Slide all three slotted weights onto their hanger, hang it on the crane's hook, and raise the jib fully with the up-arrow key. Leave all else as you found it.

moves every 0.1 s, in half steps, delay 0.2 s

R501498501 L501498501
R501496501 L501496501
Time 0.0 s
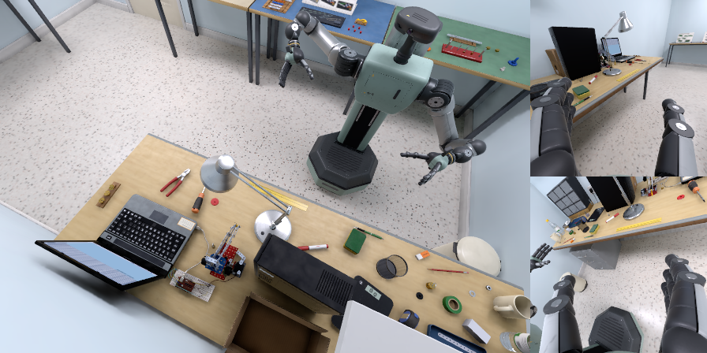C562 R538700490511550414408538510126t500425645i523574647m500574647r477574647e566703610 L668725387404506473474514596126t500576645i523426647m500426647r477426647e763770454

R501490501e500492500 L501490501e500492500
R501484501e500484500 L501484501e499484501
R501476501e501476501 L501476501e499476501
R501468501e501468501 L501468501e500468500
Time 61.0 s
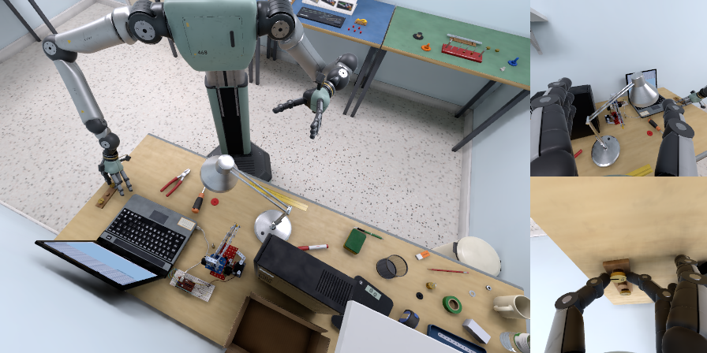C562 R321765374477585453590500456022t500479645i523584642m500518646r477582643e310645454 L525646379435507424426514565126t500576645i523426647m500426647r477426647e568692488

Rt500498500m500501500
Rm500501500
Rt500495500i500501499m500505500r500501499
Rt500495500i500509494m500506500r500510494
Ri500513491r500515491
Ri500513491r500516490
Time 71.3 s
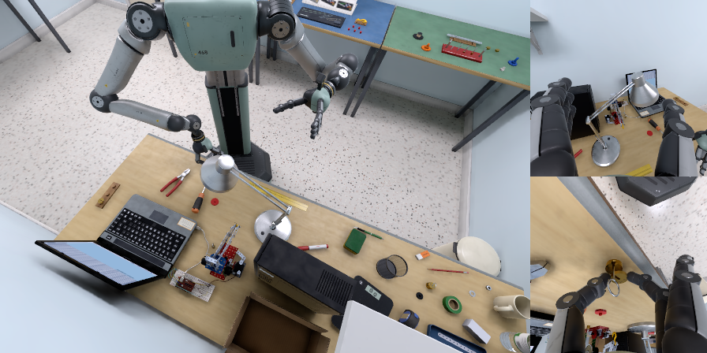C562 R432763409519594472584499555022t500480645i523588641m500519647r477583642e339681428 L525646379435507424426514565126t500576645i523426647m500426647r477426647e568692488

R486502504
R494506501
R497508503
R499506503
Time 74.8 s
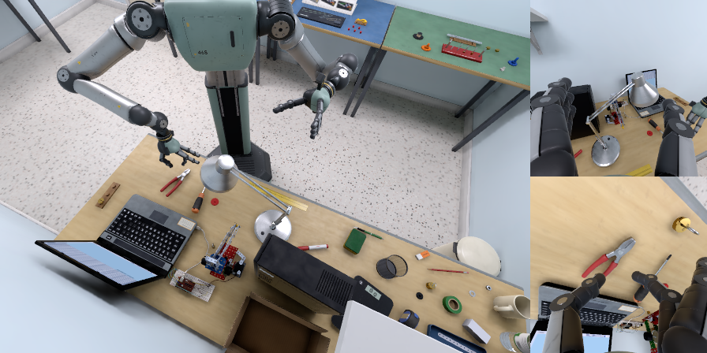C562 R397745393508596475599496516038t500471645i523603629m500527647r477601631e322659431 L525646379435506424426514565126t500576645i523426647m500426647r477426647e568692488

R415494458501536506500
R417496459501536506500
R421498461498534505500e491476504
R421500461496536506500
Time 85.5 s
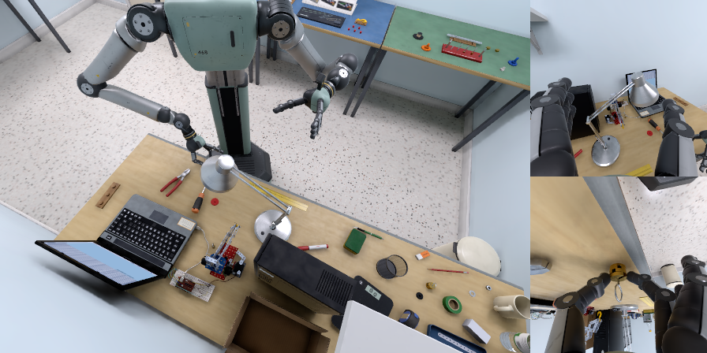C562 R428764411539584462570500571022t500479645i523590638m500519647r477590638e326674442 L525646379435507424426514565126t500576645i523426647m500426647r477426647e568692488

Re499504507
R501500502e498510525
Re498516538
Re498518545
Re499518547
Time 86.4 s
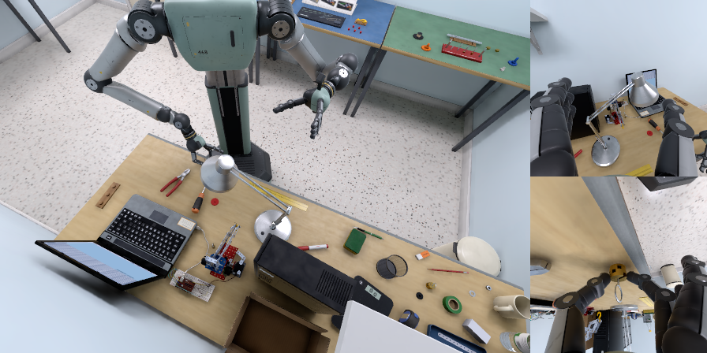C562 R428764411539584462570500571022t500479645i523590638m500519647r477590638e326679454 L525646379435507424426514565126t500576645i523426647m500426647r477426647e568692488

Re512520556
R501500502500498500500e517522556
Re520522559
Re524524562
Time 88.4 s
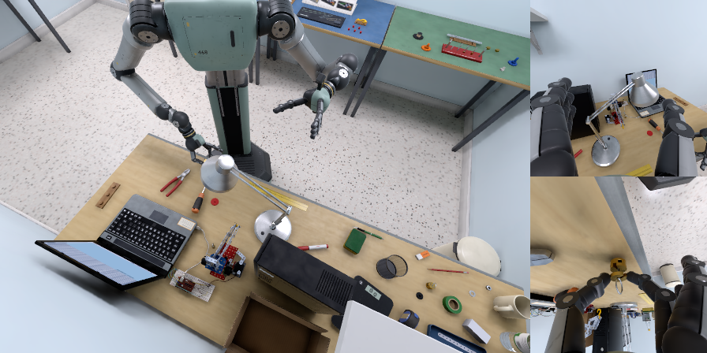C562 R428761410539584462570500571022t500479645i523590638m500519647r477590638e336690484 L525646379435507424426514565126t500576645i523426647m500426647r477426647e568692488

hold
hold
hold
R512496492500504500500
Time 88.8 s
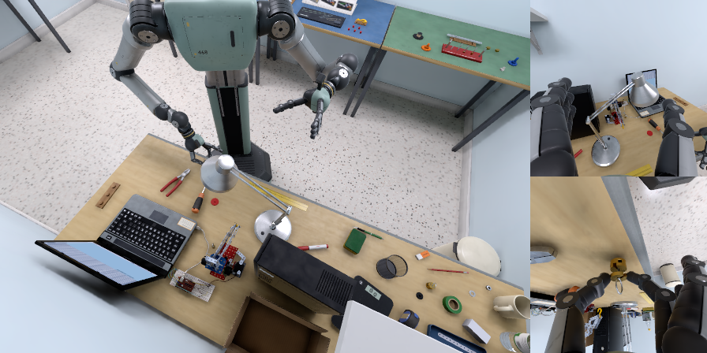C562 R428760409539584462570500571022t500479645i523590638m500519647r477590638e335690483 L525646379435507424426514565126t500576645i523426647m500426647r477426647e568692488

R525494482500506500500
R539492469500508500500
R547492463500510500500t500505499i500499501m500492497r500499501
R553492458500512500500t500506498i500497502m500490496r500497502
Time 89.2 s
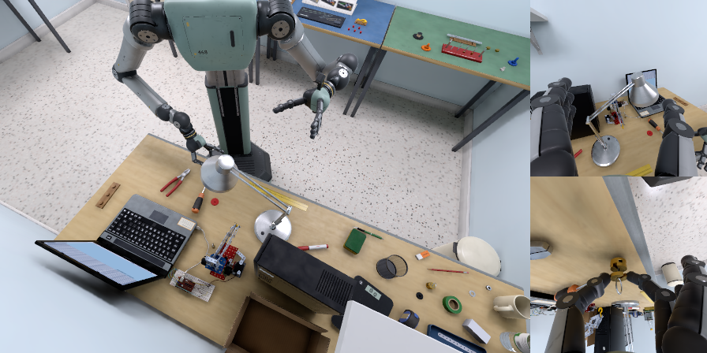C562 R430759407538584461572500570022t500479645i523590638m500519647r477590638e338693483 L525646379435507424426514565126t500576645i523426647m500426647r477426647e568692488

R554494454500514500500i500495503m500489496r500496502e567544478
R554496449500514500500t500507498i500494504m500489496r500496502e568542471
R556498448498512501500t500508497i500493504m500488495r500495503e565536459
R554498445498514501500t500509497i500494503m500487495r500494503
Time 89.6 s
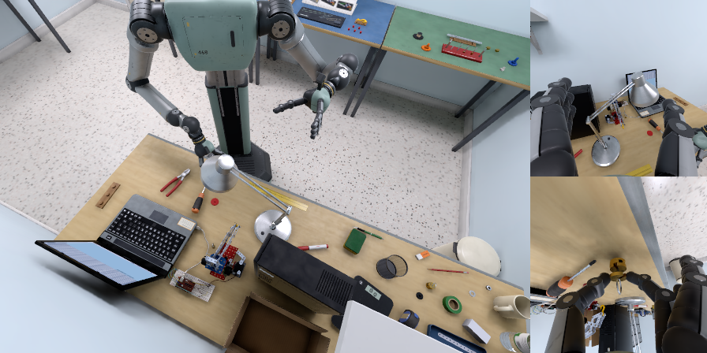C562 R440758399535584459577500564021t500479645i523589639m500518647r477589639e351702478 L525646379435507424426514565126t500576645i523426647m500426647r477426647e568692488

R551498444499514498500r500494503
R545498440499512498500i500496502
R540500438500512500500r500496502
R532500435500512500500
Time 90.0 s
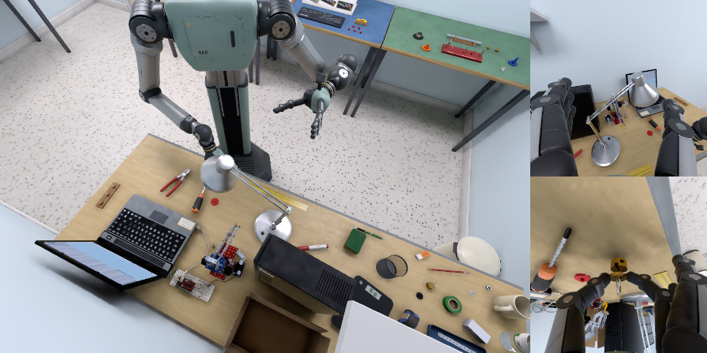C562 R453758385530584455584500555021t500479645i523581644m500518646r477582643e365709468 L525646379435507424426514565126t500576645i523426647m500426647r477426647e568692488

R525500434500510500500
R519502432500508500500
R515502432497508499500
R514502434497508499500
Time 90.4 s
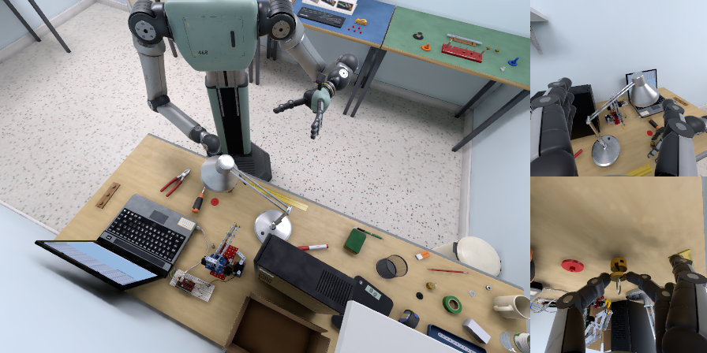C562 R461759370526584453588500548021t500479645i523579645m500518646r477578645e377711457 L525647379435507424426514565126t500576645i523426647m500426647r477426647e568692488

R512500440500508500500
R509500456500506500500
R504500474500504500500
R499498489
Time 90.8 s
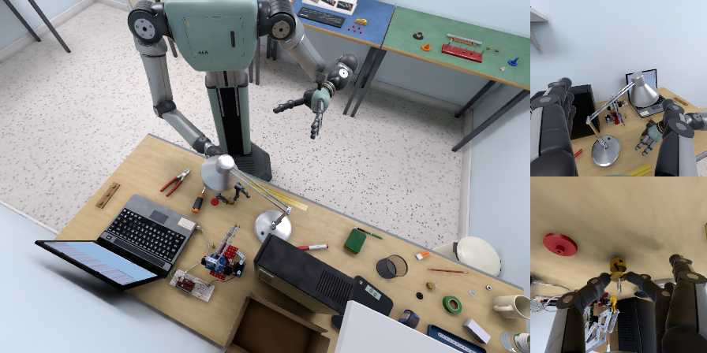C562 R465760356523584451591500542021t500479645i523578645m500518646r477578645e386711447 L525647379435507424426514565126t500576645i523426647m500426647r477426647e568692488

hold
hold
hold
hold
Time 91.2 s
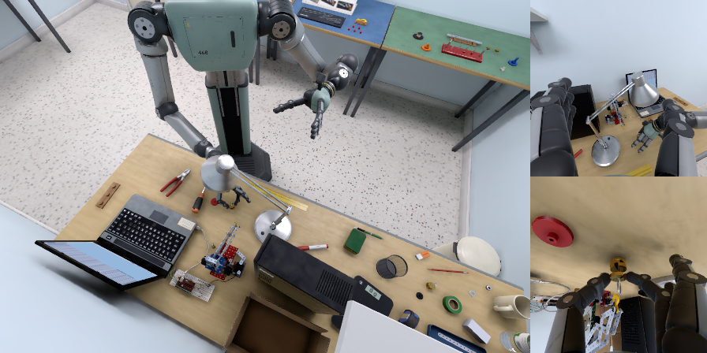C562 R465760352522584451591500541021t500479645i523578645m500518646r477578645e388710444 L525646379435506424426514565126t500576645i523426647m500426647r477426647e568692488

hold
hold
R496498502
hold
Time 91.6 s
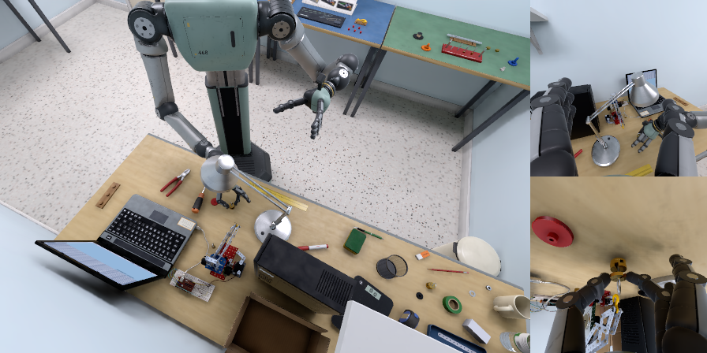C562 R465760352522584451591500541021t500479645i523578645m500518646r477578645e388710444 L525647379435506424426514565126t500576645i523426647m500426647r477426647e568692488

R498498501
hold
hold
hold
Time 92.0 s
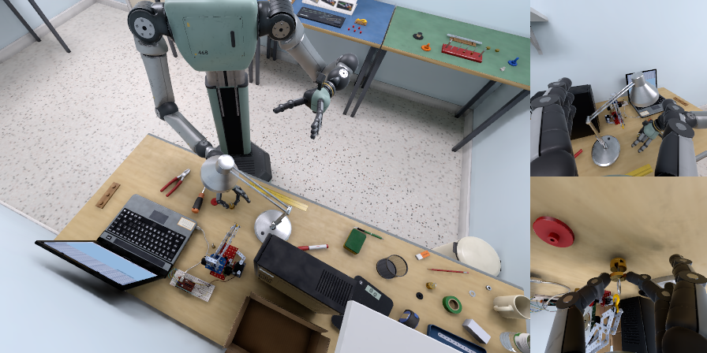C562 R465760352522584451591500541021t500479645i523578645m500518646r477578645e388710444 L525646379435506424426514565126t500576645i523426647m500426647r477426647e568692488

R497498493499496498500e512502503
R495500480499490498500
R495500465500480500500
R494500452500474500500
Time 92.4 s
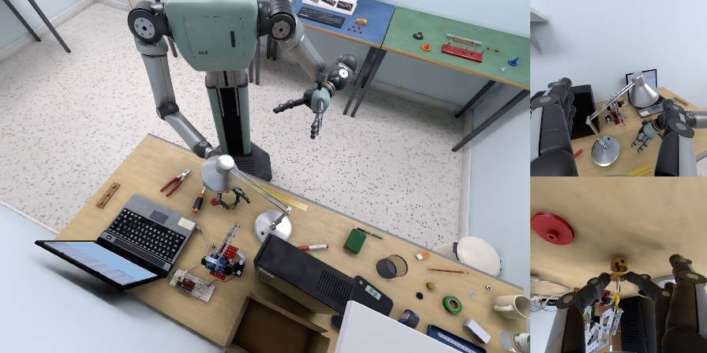C562 R465760351523584451591500542021t500479645i523578645m500518646r477578645e389710445 L525646379435506424426514565126t500576645i523426647m500426647r477426647e568692488

R495500450500474500500
R494502452500474500500
R494498452499476498500
R494498454499476498500
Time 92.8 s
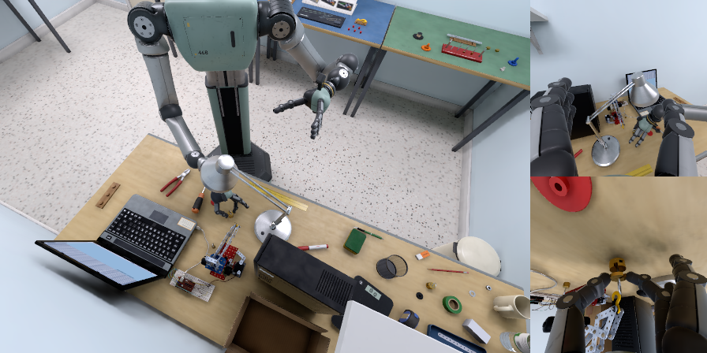C562 R465761340532584456581500558021t500479645i523578645m500518646r477578645e393709440 L525647379435507424426514565126t500576645i523426647m500426647r477426647e568692488

R497498455500476500500
R495498456502478499500
R495496460502480499500
R497498469500482500500
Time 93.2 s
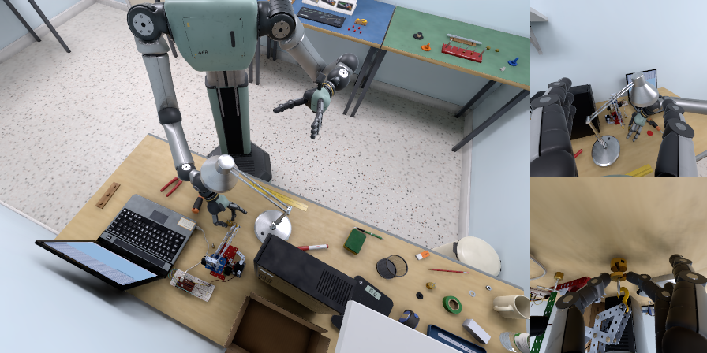C562 R464761330539584462569500572021t500479645i523578645m500518646r477578645e396704429 L525646379435507424426514565126t500576645i523426647m500426647r477426647e568692488

R497498475500488500500
R495500480500494500500
R495504489
R497506497
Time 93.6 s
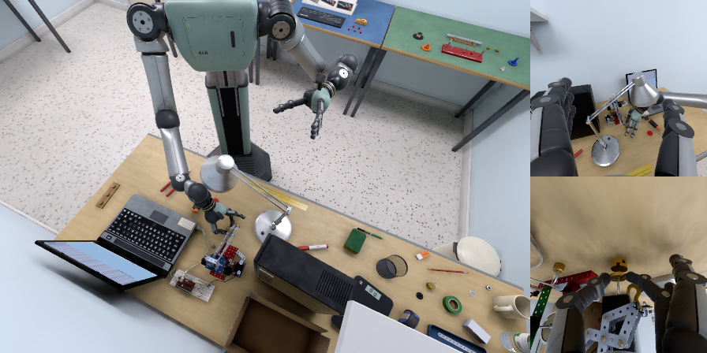C562 R464762324543584467561499579021t500479645i523578645m500518646r477578645e398698418 L525647379435507424426514565126t500576645i523426647m500426647r477426647e568692488

R498504501i500499500m500488496
hold
hold
hold
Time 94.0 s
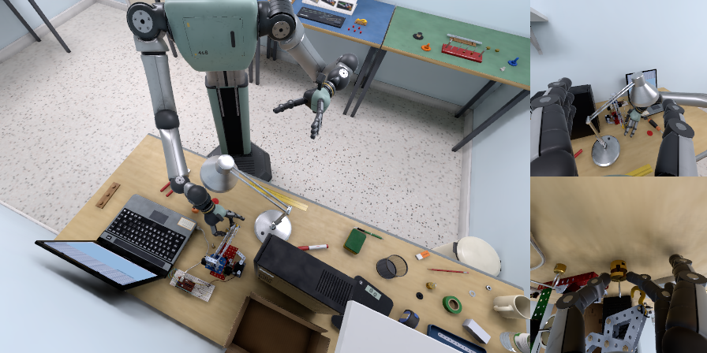C562 R464763322544584468560499580021t500479645i523578645m500518646r477578645e399696416 L525646379435506424426514565126t500576645i523426647m500426647r477426647e568692488

R499498503500504500500t500508498m500490497
R499498503500508500500t500507498i500501500m500491497e508508514
R500498504500514500500t500506498i500503499r500502499e508512518
R500498504498516501500i500504498m500492497r500504498
R499498503498514501500t500505498i500505498r500505497
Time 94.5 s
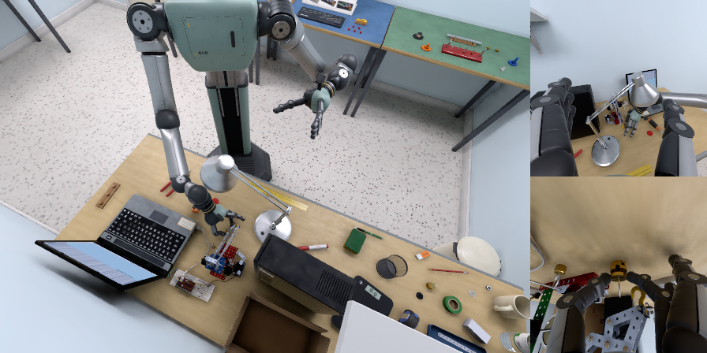C562 R464763322543584466563499578021t500480645i523578645m500519647r477578645e399697418 L525647379435506424426514565126t500576645i523426647m500426647r477426647e568692488

R499498503499510498500i500505497m500492498r500505497
Ri500504498m500492498r500504498
R498498501i500503498r500504498
Ri500503498
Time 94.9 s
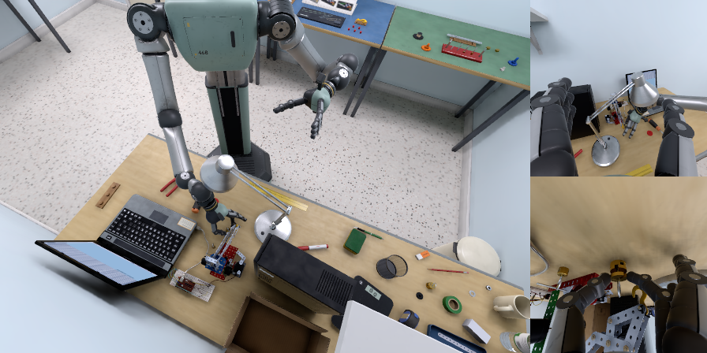C562 R464763322539584462570500571022t500480645i523583643m500519647r477582643e400699421 L525646379435506424426514565126t500576645i523426647m500426647r477426647e568692488

hold
Rt500504499i500502499r500502499
Ri500502499m500492498r500502499
Rr500502499
R501500502i500501499m500493498r500502499
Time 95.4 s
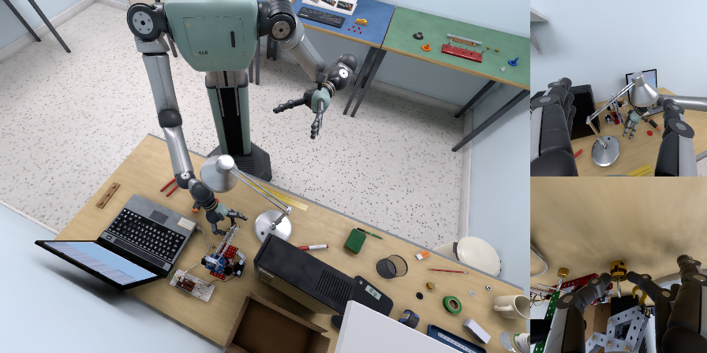C562 R464763322539584462570500571022t500480645i523586641m500519647r477586641e400699421 L525646379435506424426514565126t500576645i523426647m500426647r477426647e568692488

R503504501501500502500t500504499i500502499r500502499
R507504501r500502499
R509502500i500502499
R510500502r500501499
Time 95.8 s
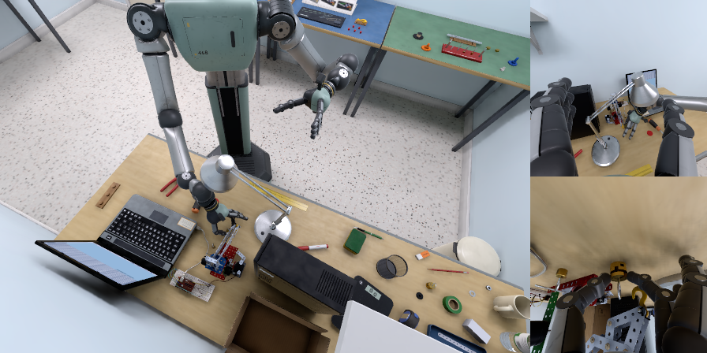C562 R465764322538584462570500571022t500480645i523589639m500519647r477589640e400699421 L525646379435506424426514565126t500576645i523426647m500426647r477426647e568692488

R512498501
R512498501i500501499m500494498r500501499
R511498499
R511498499r500501499
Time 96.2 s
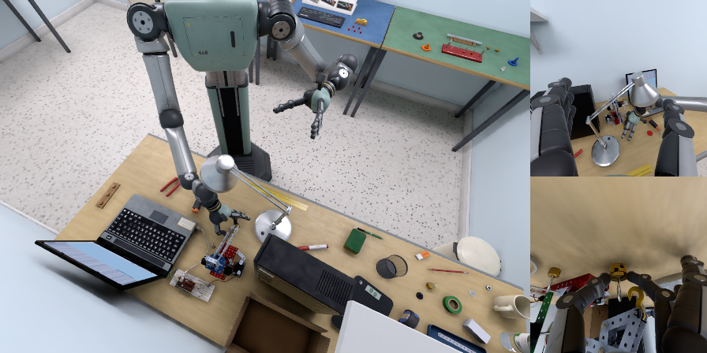C562 R467764322538584462570500571022t500480645i523590639m500519647r477590639e402698420 L525646379435506424426514565126t500576645i523426647m500426647r477426647e568692488

R511498499i500501499
R509498500
R505498502
R503498501
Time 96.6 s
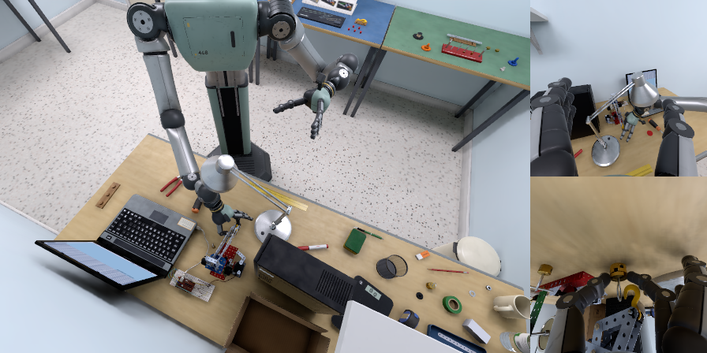C562 R470764321538584462570500571022t500480645i523591638m500519647r477591638e403697419 L525647379435506424426514565126t500576645i523426647m500426647r477426647e568692488

hold
hold
hold
R500498504
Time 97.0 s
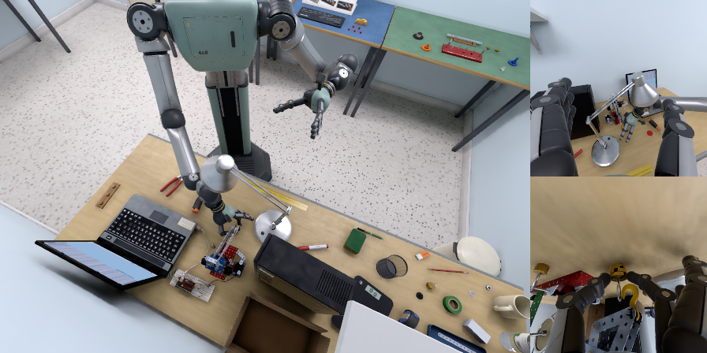C562 R471764321538584462570500571022t500480645i523591637m500519647r477591638e404697418 L525646379435506424426514565126t500576645i523426647m500426647r477426647e568692488

R503498507
R505498506
R505498506
R504498509
R502498510
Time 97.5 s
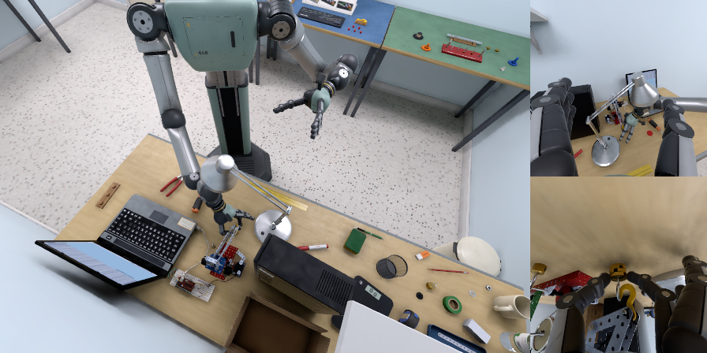C562 R472764322538584462570500571022t500480645i523591637m500519647r477591638e404697419 L525646379435506424426514565126t500576645i523426647m500426647r477426647e568692488

R502498508
R501498506
hold
hold
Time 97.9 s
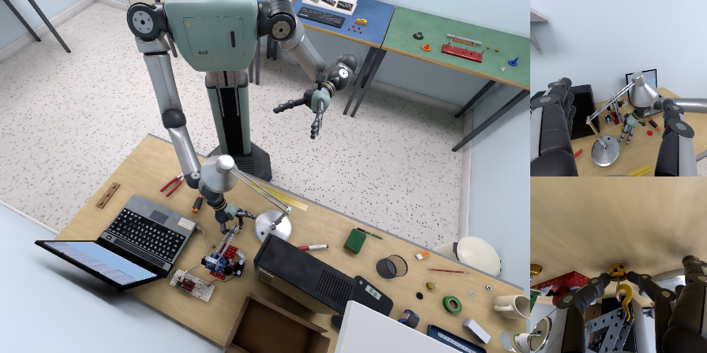C562 R473764323538584462570500571022t500480645i523591637m500519647r477591638e404698420 L525646379435506424426514565126t500576645i523426647m500426647r477426647e568692488

R499496503
hold
R499498503
hold
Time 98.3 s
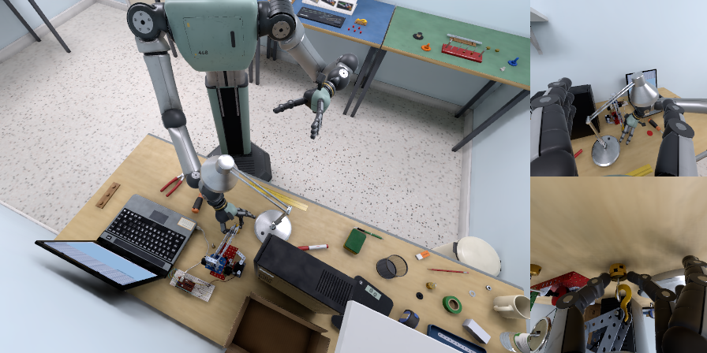C562 R473764324538584462570500571022t500480645i523591637m500519647r477591638e404698420 L525647379435506424426514565126t500576645i523426647m500426647r477426647e568692488

Rt500503499m500495498
Rt500501500m500498500
Rt500499500m500501500
hold
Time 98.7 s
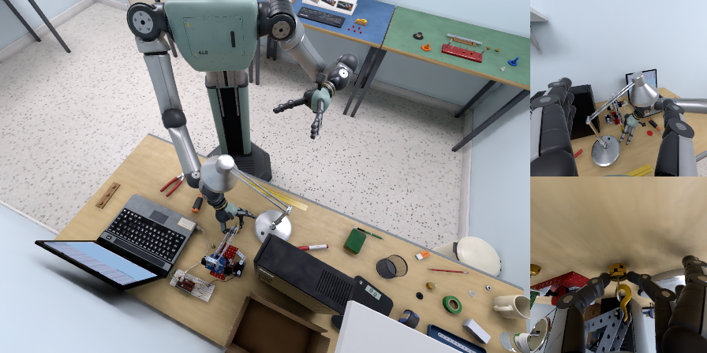C562 R473764324538584462570500571022t500480645i523591637m500519647r477591638e404698420 L525646379435506424426514565126t500576645i523426647m500426647r477426647e568692488

Rt500499500m500501500
Rt500499500m500501500
Rt500497500m500503500
Rt500493500i500504498m500506500r500504498
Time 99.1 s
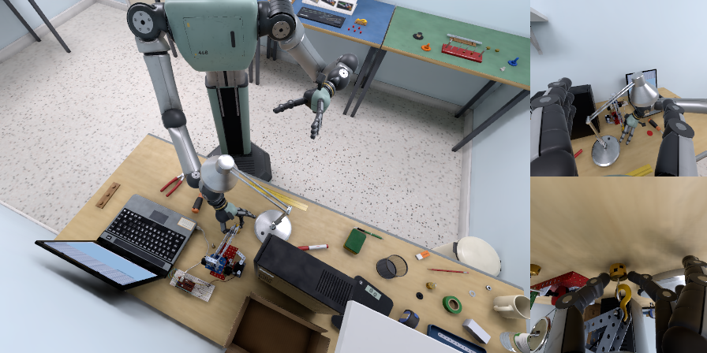C562 R473764324538584462570500571025t500478645i523591637m500521647r477591638e404698420 L525646379435506424426514565126t500576645i523426647m500426647r477426647e568692488

Rt500491499i500507495m500508499r500508495
Rt500493499i500508494r500508494
Ri500507495r500507495
Rt500498500i500505496
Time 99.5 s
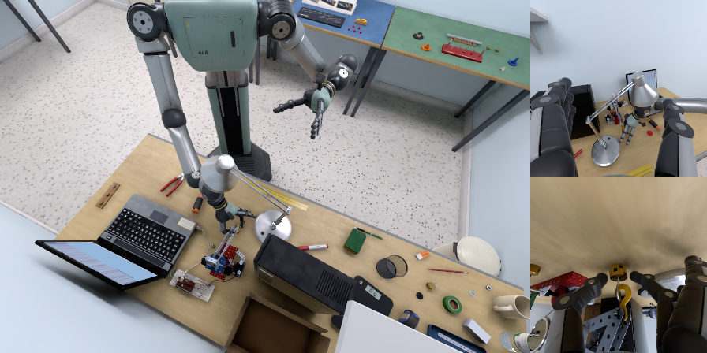C562 R473764324538584462570500571034t500473645i523595636m500525647r477595636e404698420 L525647379435506424426514565126t500576645i523426647m500426647r477426647e568692488

Ri500503497
Rr500504496
Ri500501499r500504496
hold
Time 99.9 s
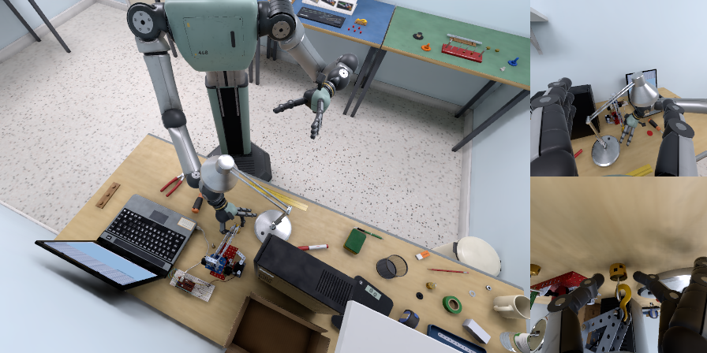C562 R473764324538584462570500571042t500469645i523601630m500529647r477599632e404698420 L525647379435506424426514565126t500576645i523426647m500426647r477426647e568692488

R497498503r500502498
R486498513
R474498525
R462496537
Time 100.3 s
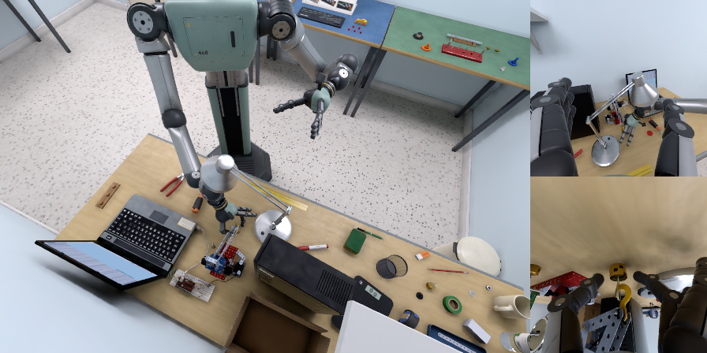C562 R473764324538584462570500571043t500469645i523602629m500529647r477599633e404698420 L525647379435506424426514565126t500576645i523426647m500426647r477426647e568692488

R453492546r500503498
R443484557e463534563
R435476565r500504496
R429470561497502499500r500503497
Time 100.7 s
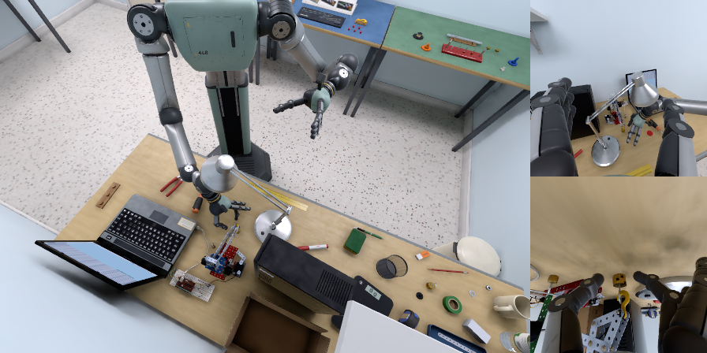C562 R464763333538584462570500571043t500469645i523602629m500529647r477599633e398704428 L525646379435506425426514565126t500576645i523426647m500426647r477426647e568692488

R424466550494504501500
R415464530488510503500
R410460510482516504500e438506557
R407460499479520503500e436502551
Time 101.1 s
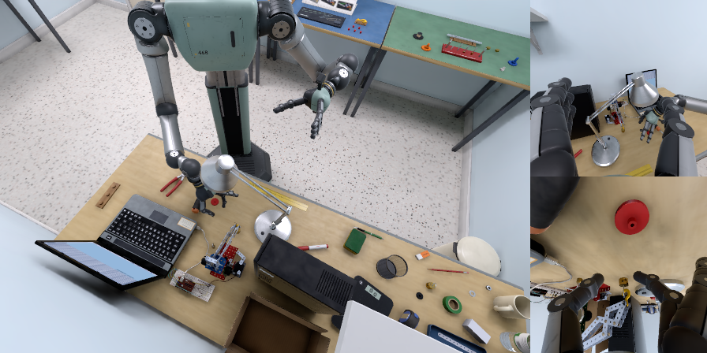C562 R451757344537583459572502570043t500469645i523602629m500529647r477602630e388710444 L525646379435506425426514565126t500576645i523426647m500426647r477426647e568692488

R406462497479520503500e438496546
R405464495483522501500
R404466491484524499500
R403468489488524497500
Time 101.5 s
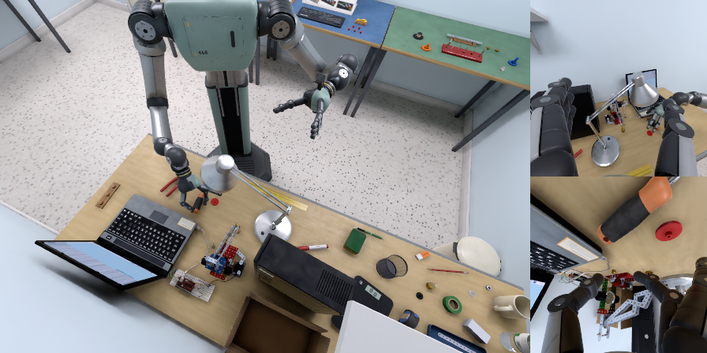C562 R428748344527577442581514557043t500469645i523602629m500529647r477602629e374711456 L525646379435506424426514565126t500576645i523426647m500426647r477426647e568692488

R405472489492526497500e473494528
R404476487496530495500e488498521
R402478488498530492500
R406482486503532492500
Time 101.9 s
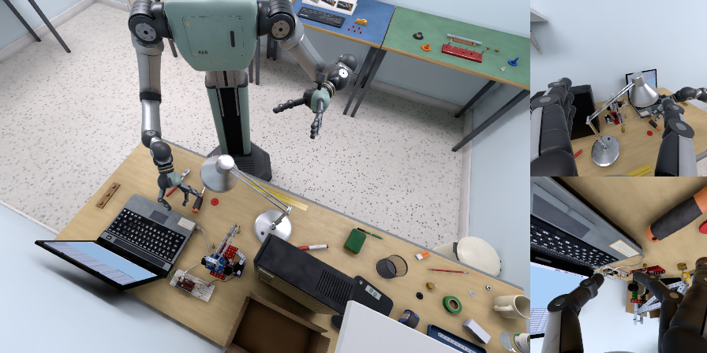C562 R407742341517571432591516539043t500469645i523602629m500529647r477602629e365709463 L525646379435507424426514565126t500576645i523426647m500426647r477426647e568692488

R411486488508532490500
R416490490511532491500e524506480
R421492490513532490500e531508472
R430494490516530491500e534506463
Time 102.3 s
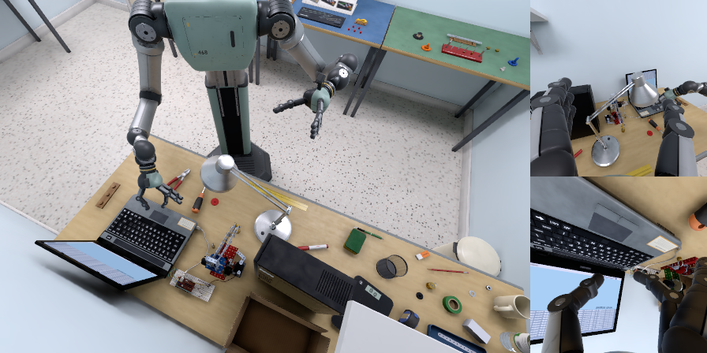C562 R389739339507572431598509519043t500469645i523602629m500529647r477602629e365709464 L525646379435506424426514565126t500576645i523426647m500426647r477426647e568692488

R432494491516530493500e535504456
R435496492516530493500
R438498495518530492500
R441498496519530494500
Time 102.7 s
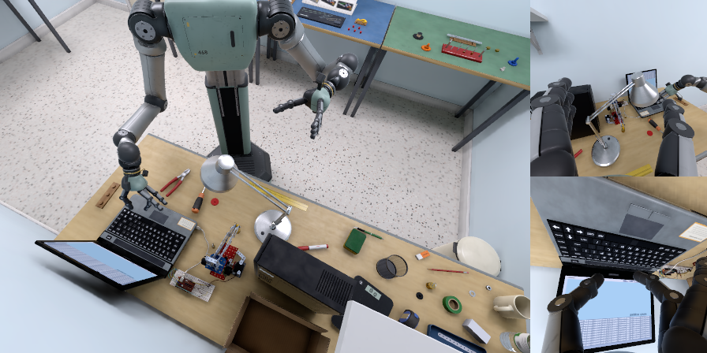C562 R371738336496580440600500494043t500469645i523602629m500529647r477602629e373710457 L525646379435507424426514565126t500576645i523426647m500426647r477426647e568692488

R443498495519530494500
R442498498519530494500
R445500499520528495500
R453500499517524499500
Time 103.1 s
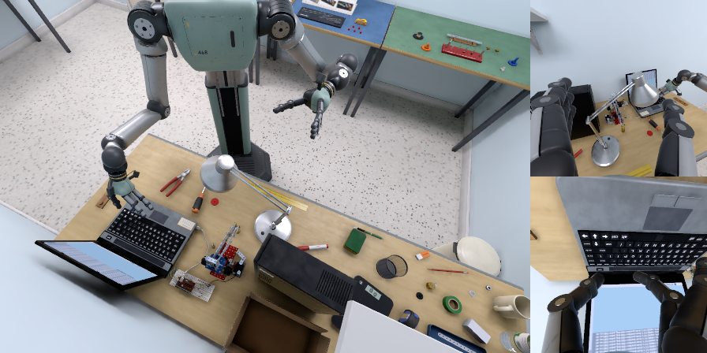C562 R358738335490588454596497472043t500469645i523602629m500529647r477602629e379709446 L525646379435507424426514565126t500576645i523426647m500426647r477426647e568692488

R461498500514522498500
R470498503510516498500
R481498502506510499500
hold
